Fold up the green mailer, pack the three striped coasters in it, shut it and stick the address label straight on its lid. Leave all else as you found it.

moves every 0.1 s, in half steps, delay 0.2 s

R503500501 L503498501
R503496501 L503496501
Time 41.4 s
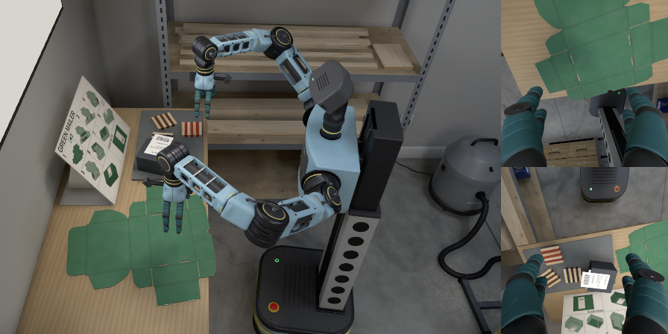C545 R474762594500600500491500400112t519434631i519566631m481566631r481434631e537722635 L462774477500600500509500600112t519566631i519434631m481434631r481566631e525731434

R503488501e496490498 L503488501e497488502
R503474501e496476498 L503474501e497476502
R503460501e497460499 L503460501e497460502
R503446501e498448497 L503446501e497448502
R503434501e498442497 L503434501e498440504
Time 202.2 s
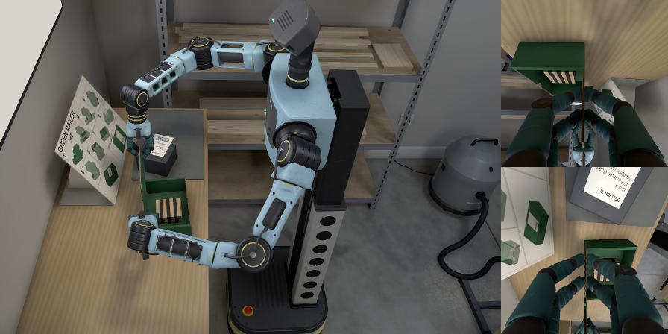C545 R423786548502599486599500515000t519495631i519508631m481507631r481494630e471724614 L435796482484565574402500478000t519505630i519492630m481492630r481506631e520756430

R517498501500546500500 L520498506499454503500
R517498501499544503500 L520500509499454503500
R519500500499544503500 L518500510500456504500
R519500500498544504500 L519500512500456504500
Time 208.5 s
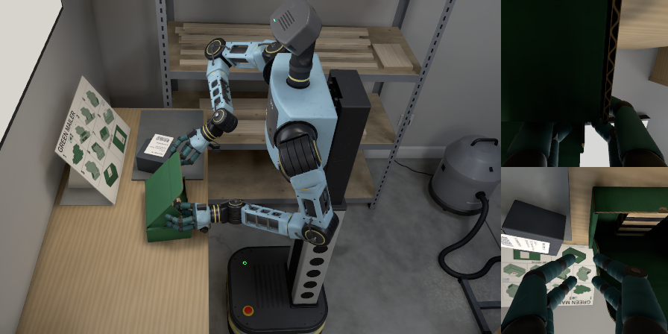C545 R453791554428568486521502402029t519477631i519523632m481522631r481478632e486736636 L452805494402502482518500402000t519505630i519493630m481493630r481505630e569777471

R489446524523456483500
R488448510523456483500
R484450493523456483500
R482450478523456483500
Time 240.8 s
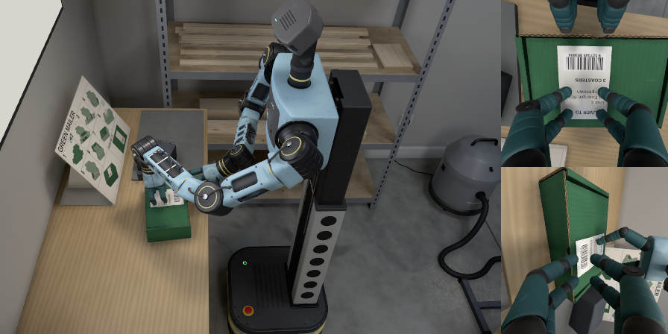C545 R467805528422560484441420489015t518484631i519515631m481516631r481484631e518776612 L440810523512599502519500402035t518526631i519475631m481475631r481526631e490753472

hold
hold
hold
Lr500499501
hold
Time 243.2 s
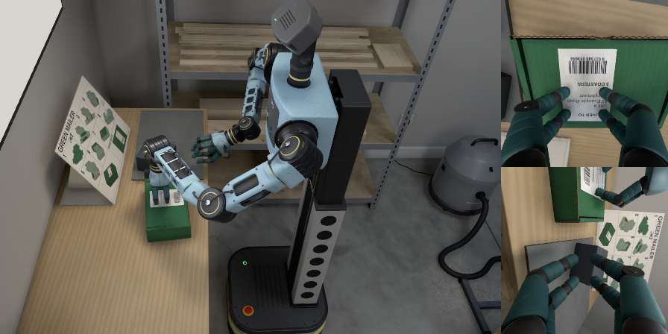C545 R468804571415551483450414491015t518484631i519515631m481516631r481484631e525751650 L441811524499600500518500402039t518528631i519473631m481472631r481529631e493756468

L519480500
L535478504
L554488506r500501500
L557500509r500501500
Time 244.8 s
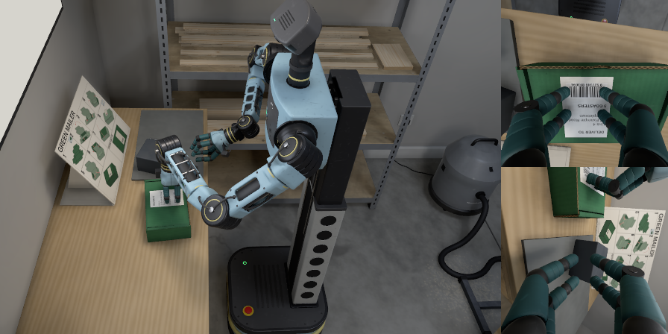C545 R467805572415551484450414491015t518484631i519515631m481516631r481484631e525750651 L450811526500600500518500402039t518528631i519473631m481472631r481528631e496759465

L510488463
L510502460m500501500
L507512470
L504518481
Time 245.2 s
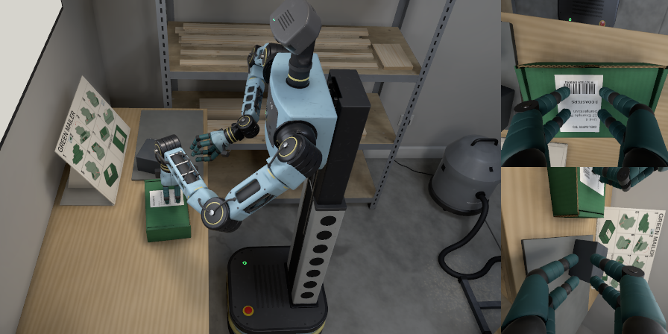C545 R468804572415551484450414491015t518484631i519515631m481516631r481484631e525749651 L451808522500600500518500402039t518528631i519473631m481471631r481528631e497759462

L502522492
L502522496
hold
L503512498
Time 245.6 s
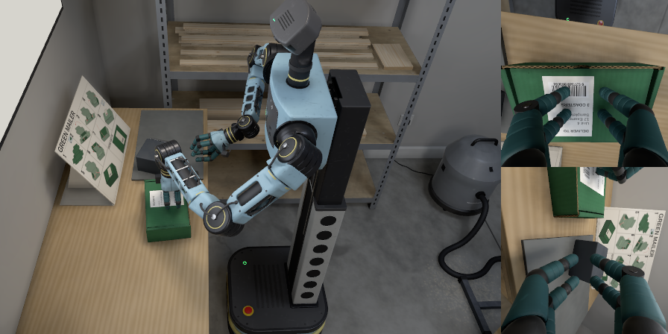C545 R467804572415551484450414491015t518484631i519515631m481516631r481484631e525749651 L451811519500600500518500402039t518528631i519473631m481472631r481528631e498759459

hold
L503508498m500499500
L503494498
L503476493
L506452480
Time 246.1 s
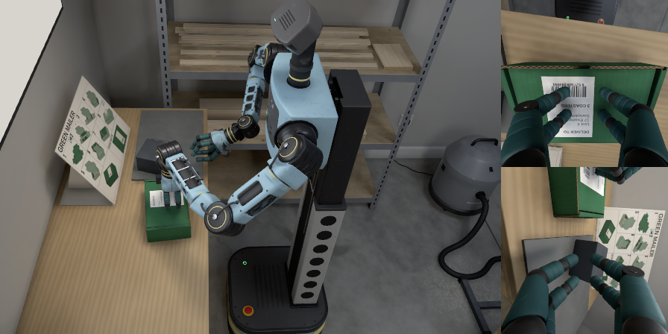C545 R468804572415551484450414491015t518484631i519515631m481516631r481484631e525750651 L452811519499600500518500402039t518528631i519473631m481473631r481528631e498759459

L509432459
L516430436e508476441
L525440416
L534452393
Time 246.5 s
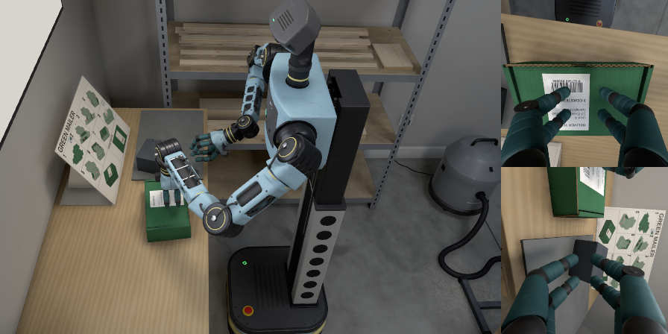C545 R467805572415551484450414491015t518484631i519515631m481516631r481484631e525750651 L452806517500600500518500402039t518528631i519473631m481472631r481528631e498758456

L545462380
L556470371
L561478372
L559486387
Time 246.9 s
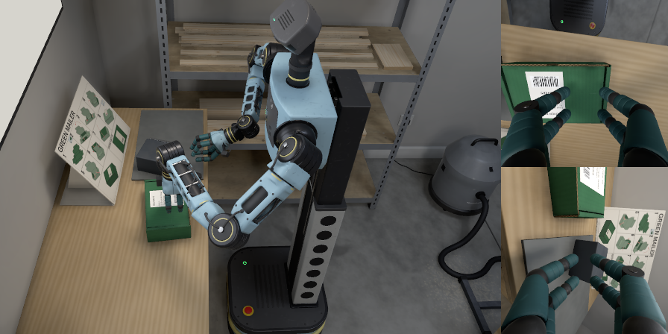C545 R467805572415551484450414491015t518484631i519515631m481516631r481484631e525749651 L456798503500600500519500402039t518528631i519473631m481472631r481528631e503755443

L548492408
L532496442
L519498469
hold
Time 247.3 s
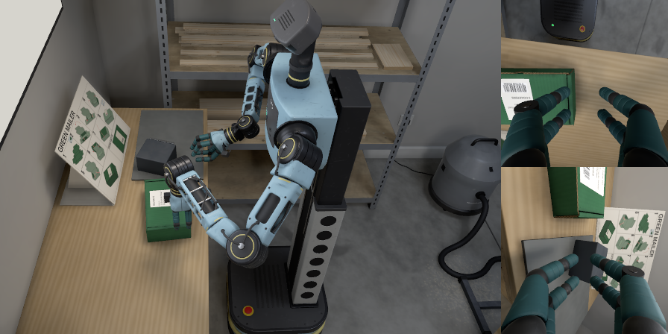C545 R468804572415551484450414490015t518484631i519515631m481516631r481484631e525749651 L465795484500600501519501402039t518528631i519473631m481472631r481528631e515750428

hold
hold
hold
hold
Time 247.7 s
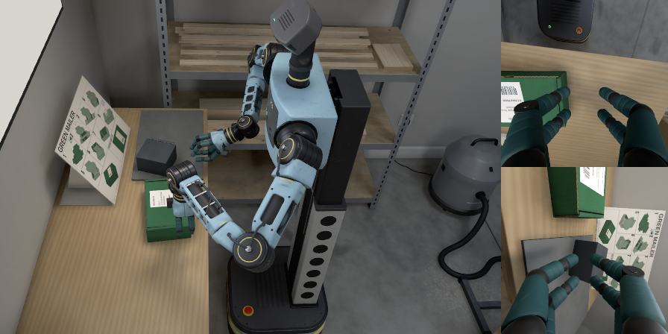C545 R467804572415551484450414491015t518484631i519515631m481516631r481484631e525749651 L467795481500600500518500402039t518528631i519473631m481472631r481528631e518748425

hold
R504498500
hold
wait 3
R503500501
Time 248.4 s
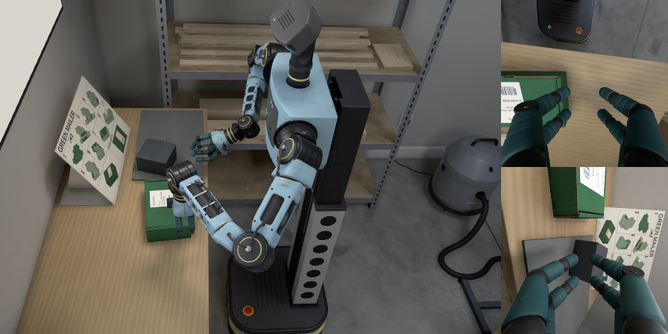C545 R468804572415551484450414490015t518484631i519515631m481516631r481484631e526749651 L467795481500600500518500402039t518528631i519473631m481472631r481528631e518748425

hold
hold
hold
hold
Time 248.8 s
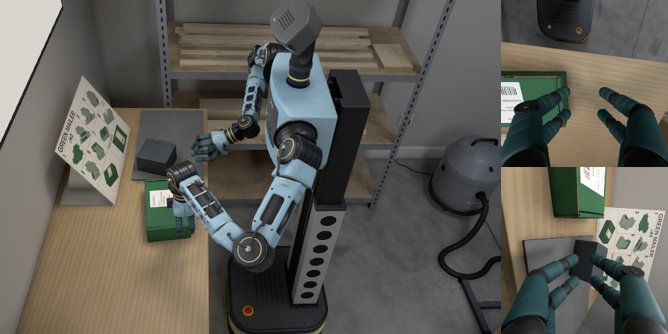C545 R468804572415551484450414491015t518484631i519515631m481516631r481484631e526749651 L467795481500600500518500402039t518528631i519473631m481472631r481528631e518748425

hold
hold
hold
hold
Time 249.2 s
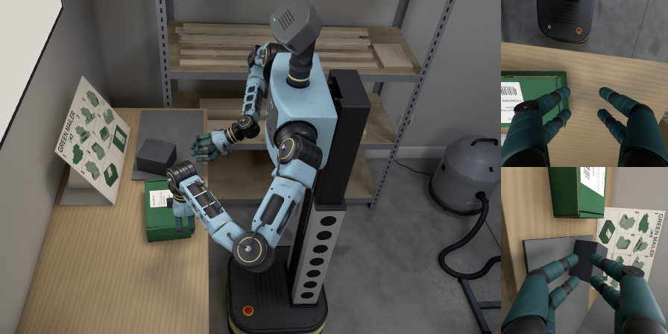C545 R468804572415551484450414491015t518484631i519515631m481516631r481484631e526749651 L467795481500600500518500402039t518528631i519473631m481472631r481528631e518748425

done
